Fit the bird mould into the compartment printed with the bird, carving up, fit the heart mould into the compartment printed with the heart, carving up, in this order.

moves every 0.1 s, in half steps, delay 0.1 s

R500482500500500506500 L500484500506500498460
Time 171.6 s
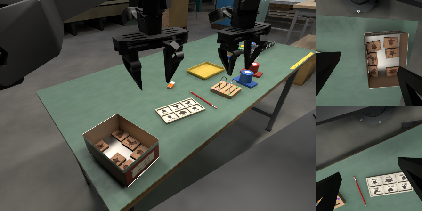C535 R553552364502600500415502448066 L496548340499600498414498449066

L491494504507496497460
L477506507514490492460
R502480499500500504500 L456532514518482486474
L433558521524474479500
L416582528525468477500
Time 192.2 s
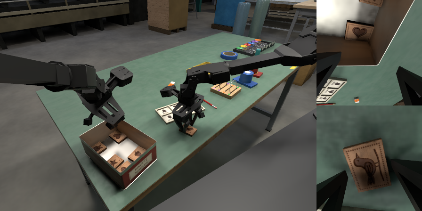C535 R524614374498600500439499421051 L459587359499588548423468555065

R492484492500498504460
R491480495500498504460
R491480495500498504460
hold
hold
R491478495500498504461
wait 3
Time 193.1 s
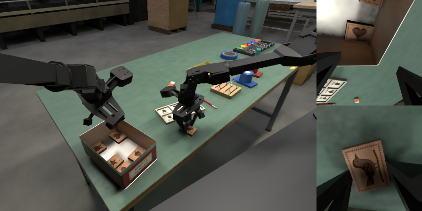C535 R524614374499600500439499420039 L459587359499588548423468555065

hold
R485434506499494509500 L502508504504500500460
R483396522499486513500 L507536501503498501460
R490388554499462518500 L508542499500498500460
R495396591497440523500 L511530500500500500471
R504420620495426524500
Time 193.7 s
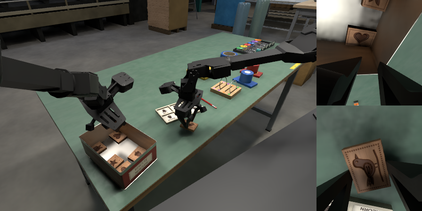C535 R524608376497600499452498413039 L460592358498588548422468555006

R514446633496420521500
R515460630495418519500 L503494503
R512466623494416518500
R511464619492416518500
R507466616492418518500
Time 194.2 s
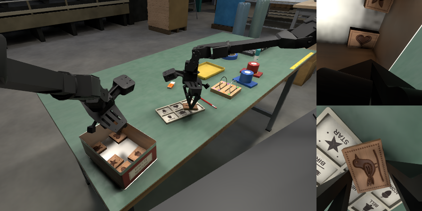C535 R529605400492599490510491401039 L460593358498588548423468555000

R507486599494434516500
R503496575496454512500
R498496542
R492490516499488509500
hold
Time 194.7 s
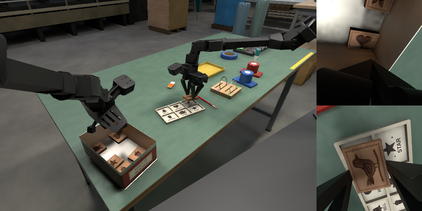C535 R531606415492598483546488412039 L460593358498588548423468555000

hold
R485490506501498508500
R483500507
R487512505500498504500
R492512506
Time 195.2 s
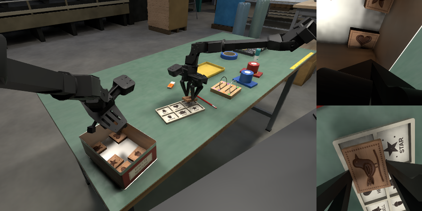C535 R531608415491598482548488413039 L460593358498588548423469555000

R492498512
R490484517502498506500
R489482515510500502500
R486482512518500501500
R485486506523502499500
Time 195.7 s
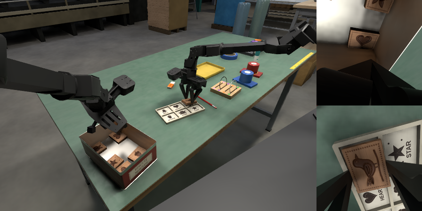C535 R530611416492598483549489413039 L460594358498588548423469555000

R484488498525500498500
R484488492524498496500
R489490494522498495500
hold
hold
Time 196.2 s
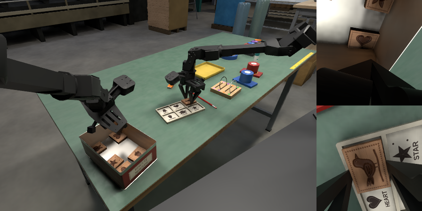C535 R530612417497600497548499412039 L460594358498588548423469555000

R490484496505500502500
hold
hold
R488482496502500504510
R488482496502500504509
